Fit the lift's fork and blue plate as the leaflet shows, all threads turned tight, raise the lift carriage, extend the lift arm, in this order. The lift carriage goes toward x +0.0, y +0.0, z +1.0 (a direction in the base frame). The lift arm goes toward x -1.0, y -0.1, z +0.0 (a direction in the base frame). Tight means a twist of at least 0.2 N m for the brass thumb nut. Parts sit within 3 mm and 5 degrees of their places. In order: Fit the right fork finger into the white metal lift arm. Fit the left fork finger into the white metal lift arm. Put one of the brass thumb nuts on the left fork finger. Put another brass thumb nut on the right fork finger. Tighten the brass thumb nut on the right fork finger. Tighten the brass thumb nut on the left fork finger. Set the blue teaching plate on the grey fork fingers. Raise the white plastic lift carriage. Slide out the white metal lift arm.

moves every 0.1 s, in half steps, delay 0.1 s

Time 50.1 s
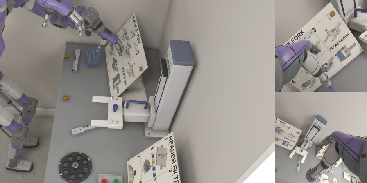C549 R459658451500600500600500498096t515488623i521606624m504606625r487607622e378640412 L499760537500600500400500502096t515512623i521394624m504394625r488393622e431751584

hold
B500499500
B500495501
B500490501
B500485502
B501481503
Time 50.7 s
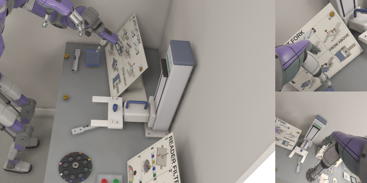C549 R459658450500600500600500498096t515488623i521606624m504606625r487607622e378640410 L499760536500600500400500502096t515512623i521394624m504394625r488393622e431751583

B501476504
B501472504
B501469504
B501466505
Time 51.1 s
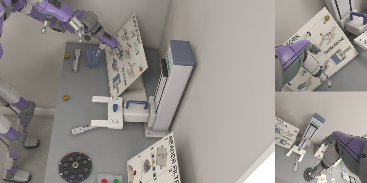C549 R460658442500600500600500499096t515488623i521606624m504606625r487607622e380640401 L499760528500600500400500501096t515512623i521394624m504394625r488393622e430751574

B501464505
B501462505
B501461505
B501461506
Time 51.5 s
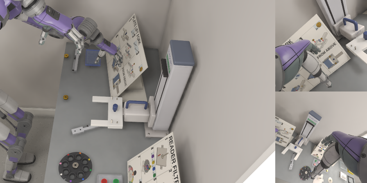C549 R461658428500600500600500501096t515488623i521606624m504606625r487607622e381640387 L499760514500600500400500499096t515512623i521394624m504394625r488393622e429751560

B502461506
B502462505
B501463505
B501465505
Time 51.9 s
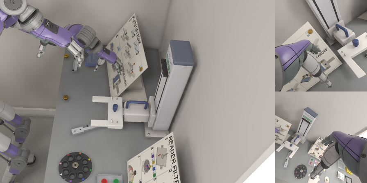C549 R463658413500600500600500502096t515488623i521606624m504606625r487607622e384640371 L499759500500600500400500498096t515512623i521394624m504394625r488393622e429751545

B501467505
B501472504
B501475504
B500479503
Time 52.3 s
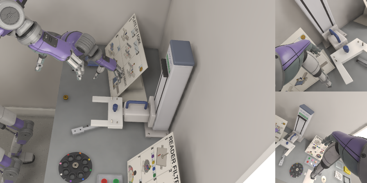C549 R464658401500600500600500504096t515488623i521606624m504606625r487607622e386640358 L500759488500600500400500496096t515512623i521394624m504394625r488393622e429751533

B500483502
B500488501
B501493501
hold
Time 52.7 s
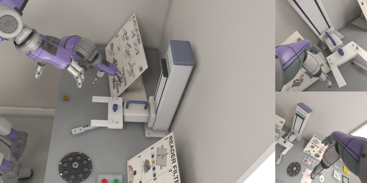C549 R465658394500600500600500504096t515488623i521606624m504606625r487607622e387640351 L500759482500600500400500496096t515512623i521394624m504394625r488393622e429751526

hold
hold
hold
hold
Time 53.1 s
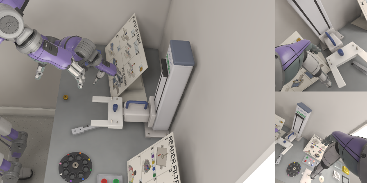C549 R465658394500600500600500504096t515488623i521606624m504606625r487607622e387640350 L500760482500600500400500496096t515512623i521394624m504394625r488393622e429751525

hold
hold
hold
R500498500 L500498500
hold
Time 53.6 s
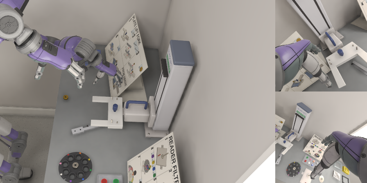C549 R465658394500600500600500504096t515488623i521606624m504606625r487607622e387640350 L500760482500600500400500496096t515512623i521394624m504394625r488393622e429751525

R498498501e502512506 L500496500e510510498
Re505520509 Le516518498
Re509528512 Le523524498
Re509528514 Le525522497
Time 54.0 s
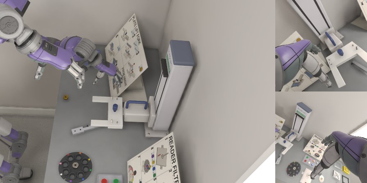C549 R465658394500600500600500504096t515488623i521606624m504606625r487607622e388642351 L500760482500600500400500496096t515512623i521394624m504394625r488393622e430753525

R500498500e510530515 Le526526495
Re509530518 Le528526494
Re511532519 Le528526494
Re512532521 L500500500e528524494
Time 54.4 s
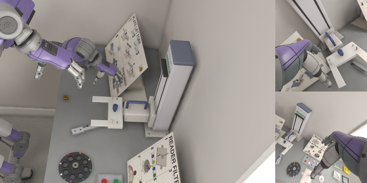C549 R465658394500600500600500504096t515488623i521606624m504606625r487607622e390648354 L500759482500600500400500496096t515512623i521394624m504394625r488393622e435758524

R500500500e510528522 Le526522495
Re509526518 Le523520493
R500502500e510522515 L500500500e519516495
Re507518514 Le515510499
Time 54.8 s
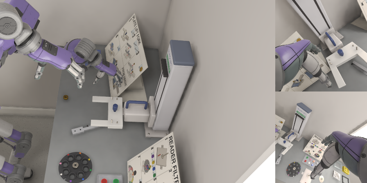C549 R465658394500600500600500504096t515488623i521606624m504606625r487607622e392654358 L500759482500600500400500496096t515512623i521394624m504394625r488393622e441762523

L500502500
Re504508505 Le505500507
hold
hold
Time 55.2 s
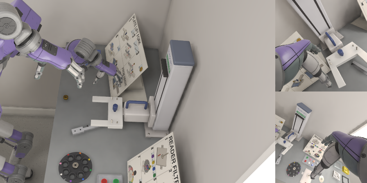C549 R465658394500600500600500504096t515488623i521606624m504606625r487607622e393657360 L500759482500600500400500496096t515512623i521394624m504394625r488393622e443764523

hold
hold
hold
R500502500502500499500
R501500502506502500500
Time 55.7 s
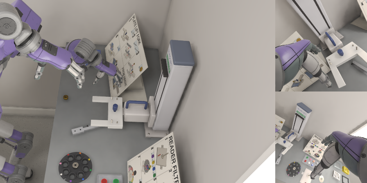C549 R465658394500600500600500504096t515488623i521606624m504606625r487607622e394657360 L500759482500600500400500496096t515512623i521394624m504394625r488393622e443764523

R501500504514506497500
R501498504520508497500e488506490
R500496506528510496500
R499494509539512496500e481512479
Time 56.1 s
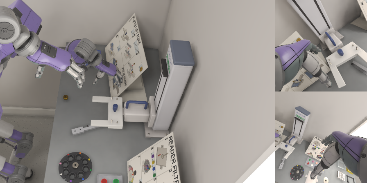C549 R466658395502599511600498500096t515488623i521606624m504606625r487607622e392658358 L500760482500600500400500496096t515512623i521394624m504394625r488393622e443764523

R500492511548516497500e479516474
R500486511557518498500e476520471
R499480513566520501500e475524467
R496474512574520504500e473530463
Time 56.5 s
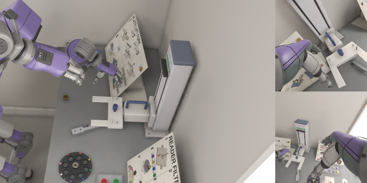C549 R466655399508589545599497488096t515488623i521606624m504606625r487607622e388661353 L500760482500600500400500496096t515512623i521394624m504394625r488393622e443764523

R495468508582522508500e474534459
R493460503590520513500e474540459
R492452496599518520500e473544457
R493446488606516526500e478550457
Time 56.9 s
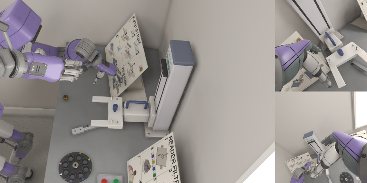C549 R465646402513548587596516477096t515488623i521606624m504606625r487607622e382668345 L500760482500600500400500496096t515512623i521394624m504394625r488393622e443764523

R493442477613514532500e479554456
R495444463621508542500e479562456
R498446449625500549500e486564458
R504454437632492555500e493568460
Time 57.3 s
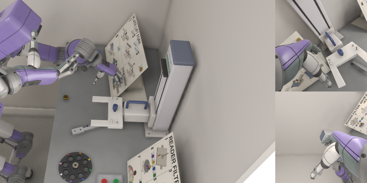C549 R464631397518473595586551498096t515488623i521606624m504606625r487607622e378679337 L500760482500600500400500496096t515512623i521394624m504394625r488393622e443764523

R513468427632484561500
R522486423635476569500
R531508424634466573500
R540528431631460575500
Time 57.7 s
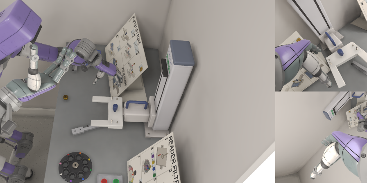C549 R467623380537416540555554563096t515488623i521606624m504606625r487607622e378693329 L500760482500600500400500496096t515512623i521394624m504394625r488393622e443764523

R550550445629454577500
R554568467626448579500
R557584492622444580500
R558596517616444580500e545558489
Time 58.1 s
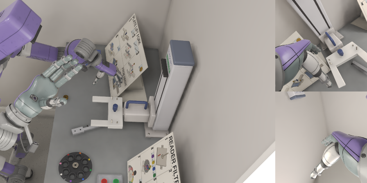C549 R479636368577438486510490599096t515488623i521606624m504606625r487607622e383707324 L500760482500600500400500496096t515512623i521394624m504394625r488393622e443764523

R553608540611444584500e547550493
R546618560608448588500
R543636574602456596500 L500500500
R536648568582474598500e544528505
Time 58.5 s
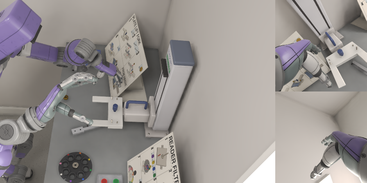C549 R491661377600504497505423563096t515488623i521606624m504606625r487607622e392717323 L500760482500600500400500496096t515512623i521394624m504394625r488393622e443764523

R527658550555490595500e529514504 Le500498500
R516666526532504591500e516506503
R500660504512510583500e511504500
R485656495500512579500e504500500 Le502498499
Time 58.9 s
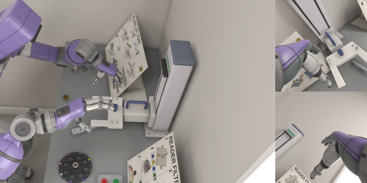C549 R495696387577562514556424533096t515488623i521606624m504606625r487607622e399721324 L500760482500600500400500496096t515512623i521394624m504394625r488393622e443764523

R471642490493510573500e503500501
R460624489490508566500e504502500
R452610490491506561500e504502500
R450590491492504552500e504500500
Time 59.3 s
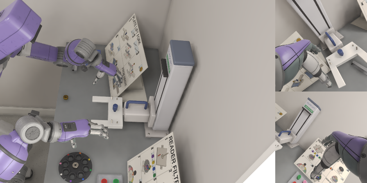C549 R487726385538592507587461530096t515488623i521606624m504606625r487607622e400721324 L500759482500600500400500496096t515512623i521394624m504394625r488393622e443763524

R452572490492502546500e502498499 Le500500500
R454556492491502538500
R463540493493502528500
R471532496496500523500
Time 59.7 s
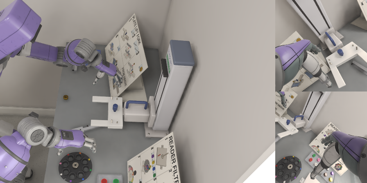C549 R476740383509600502595491530096t515488623i521606624m504606625r487607622e400721324 L500760482500600500400500496096t515512623i521394624m504394625r488393622e443763524

R482520496497500516500
R491508499
hold
hold
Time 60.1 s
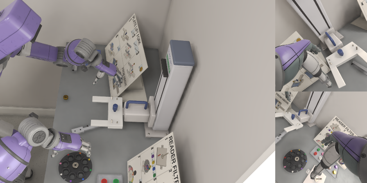C549 R472744382500600500595500530096t515488623i521606624m504606625r487607622e400721324 L500760482500600500400500496096t515512623i521394624m504394625r488393622e443763524

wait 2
Li501500500r500511501
Li502500500m501500500r500542494
Li502500500m502500500r502564467
Lr503551448
Lr502524455
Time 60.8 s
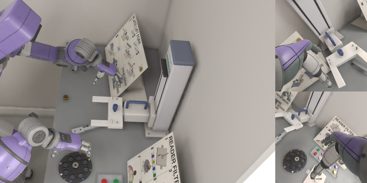C549 R472744383500600500595500530096t515488623i521606624m504606625r487607622e400721324 L500760482500600500400500496096t515512623i523395624m505394625r488437614e443763524

Lr501503476
Lr500500492
Li501502501
L494506489500508500500t500494501i501509501m500506500r500500498
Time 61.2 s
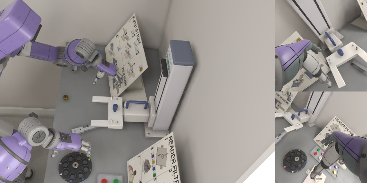C549 R472744383500600500595500530096t515488623i521606624m504606625r487607622e400721324 L500760482500600500400500496096t515512623i523394624m506394625r490460568e443763524

L483514477500522500500t500489501i500514501m500512500e494502517
L468526454500540500500t500489501i500512500m500512500e487498535
L456536440500554500500t500488500i500510500m500512500e483490547
L447544426500566500500t500487500i500511500m500512500e480498537
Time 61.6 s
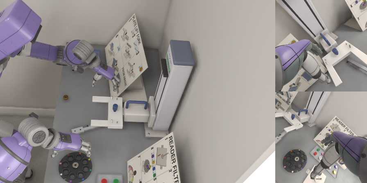C549 R472744382500600500595500530096t515488623i521606624m504606625r487607622e400722324 L497762477500600500400500510081t515502624i524408626m506404625r490460566e442764527

L443548423498568501500t500487500i500512500m500512500e481512518
L443548421498568501500t500487500i500510500m500512500
L446546424498568501500t500494500i500502500m500502500
L446546424499568503500t501482498i499508499m500508498r500499498
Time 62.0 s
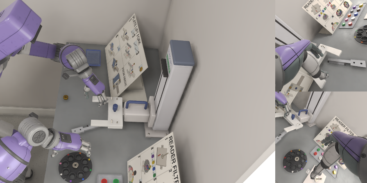C549 R472744383500600500595500530096t515488623i521606624m504606625r487607622e400722324 L485772462501600501416500554052t515487624i524421626m506419625r490460566e438765531

L445546422499568503500t500499500i500501500m500503500r500499500
L451546431498560501500t500493499i500506499m500506499
L460546445497548499500t499506501i501498500m500500501r500500501
L475548467500532500500i500498500
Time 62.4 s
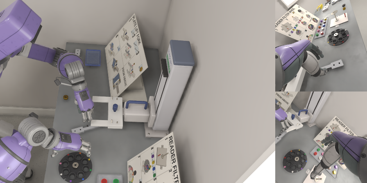C549 R472744382500600500595500530096t515488623i521606624m504606625r487607622e400722324 L474781447500600500449500586039t515479624i523425625m506424625r490459565e437770527

L487550483500516500500
L498538494t500502500
L500520500
hold
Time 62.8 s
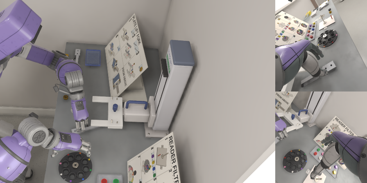C549 R472744383500600500595500530096t515488623i521606624m504606625r487607622e400722324 L471790442500600500462500593043t515482625i524424625m506424625r490459566e434774525

hold
L500502500
L498516501
L497532499t500497500i500502500m500503500
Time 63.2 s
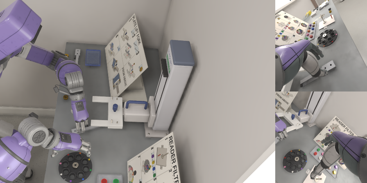C549 R472744383500600500595500530096t515488623i521606624m504606625r487607622e400722324 L471791442500600500462500592044t515483624i523424625m506424625r490459566e434774526

L498540501t500495500i500505500m500505500
L500540500498500501500t500495500
L500532500t500495500i500504500m500505500
L500524500t500496500i500504500m500505500
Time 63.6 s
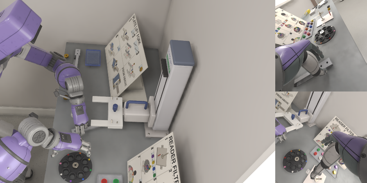C549 R472744383500600500595500530096t515488623i521606624m504606625r487607622e400722324 L470799442500600499462500592035t515478624i523428625m506429625r490459566e431777526

L500514500t500496500i500504500m500505500
L500508500t500496500i500504500m500505500
Lt500495500i500504500m500505500
Lt500501500i500504500m501500500
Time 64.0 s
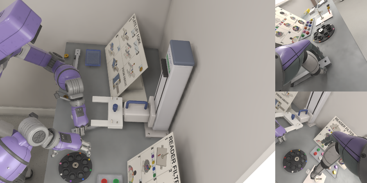C549 R472744383500600500595500530096t515488623i521606624m504606625r487607622e400722324 L470802442500600499462501592026t515475625i523433625m506434626r490459566e429778527

Li500505500
Lt501491498i500503499m500505498
L498498501t502475492i499509497m499513495r500500498
L493476505500492500500t504462485i498515494m499518492r500500497
L488448509500480500500t505461482i497518493m499519491
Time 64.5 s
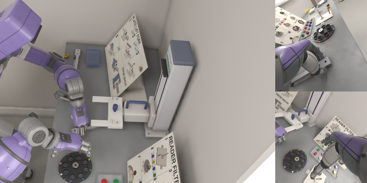C549 R472744383500600500595500530096t515488623i521606624m504606625r487607622e400722324 L470802442500600500462500592023t515473624i524435625m506435625r490459565e429778527

L478414515502462499500t505462483r500500497
L469392520502450499500m498520491r500500497
L466382523502442499500
L467384525502440499500r500500497e561442481
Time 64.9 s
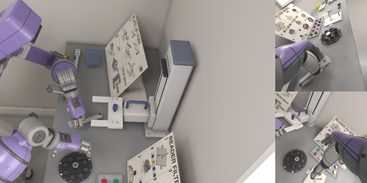C549 R472744383500600500595500530096t515488623i521606624m504606625r487607622e400722324 L466786445500600500441500581022t515472624i523435625m506435625r490459561e432776526

L471394524502440499500i498519493m500516492e576410491
L480408527503440501500e575390495
L491426527503438501500t504464484i498520493r500499498e569366506
L500438530503434501500e557336521
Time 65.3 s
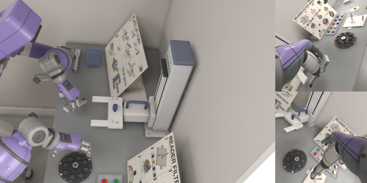C549 R472744383500600500595500530096t515488623i521606624m504606625r487607622e400722324 L460765451501600501413500550020t515471624i523434625m505437625r490459559e445760524

L512458532503432501500e535336525
L521472533503432501500r500499499e517356517
L528484534503430501500e506378504
L534494534503428501500e501396497
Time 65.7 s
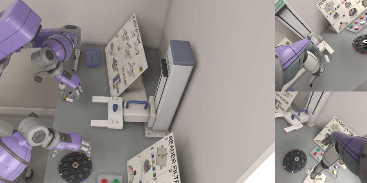C549 R472744383500600500595500530096t515488623i521606624m504606625r487607622e400722324 L462756457500600502400500505020t515471624i523434625m506437625r490458557e453729528

L536498533503430501500e498414490
L538500533502430499500e497430486
L545504534502430499500e497444482
L554514535503430501500e497448480
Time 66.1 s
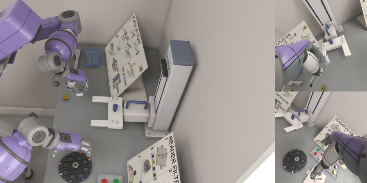C549 R472744383500600500595500530096t515488623i521606624m504606625r487607622e400722324 L469755464498600503410499456020t515471624i523434625m506437625r490457556e453711526

L565522536501430502500e497452475
L575528534503432501500e501460468
L586536536503432501500t503464484r500499499e505470457
L598544538503432501500e512480440
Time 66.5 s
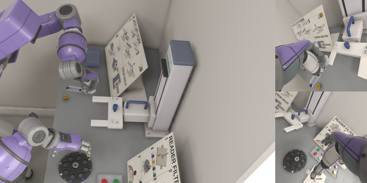C549 R472744383500600500595500530096t515488623i521606624m504606625r487607622e400722324 L482759471495600502443499418020t515471624i523434625m506437625r490457556e452702521

L604546538502434499500e517498432
L603548536502436499500e524530427
L583550527499450498500
L554552518500468500500
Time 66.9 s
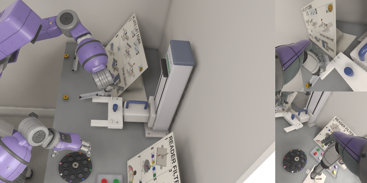C549 R472744383500600500595500530096t515488623i521606624m504606625r487607622e400722324 L503769479493600501488500401020t515471624i523434625m506436625r490456555e456702508

L527536509500484500500
L510518503
hold
hold
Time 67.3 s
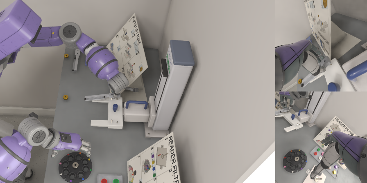C549 R472744383500600500595500530096t515488623i521606624m504606625r487607622e400722324 L510775481493600499504500400021t514471624i523434625m505436625r490456555e458710502

L496492500
L489480504502506499500
L473482514507514502500
L461492527510522505500
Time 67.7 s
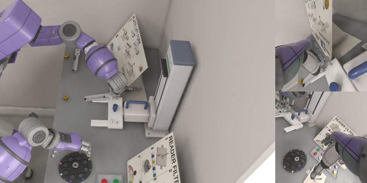C549 R472744382500600500595500530096t515488623i521606624m504606625r487607622e400722324 L509774481493600500503500400020t514471624i523434625m506436625r490456555e458708503

L453502535514528508500e485472546
L451504540515532507500e485472544
L449506541516534509500e482472543
L449508541516532509500e484482542
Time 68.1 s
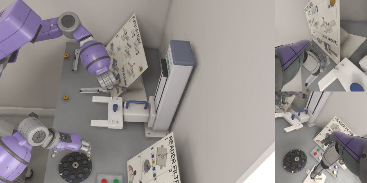C549 R472744383500600500595500530096t515488623i521606624m504606625r487607622e400721324 L501773488491599511484509402020t514470624i523434625m506436625r490456555e455703512

L451512540516530509500e484486538
L452518537514528510500e487492533
L457526533514526508500
L462532529511522507500
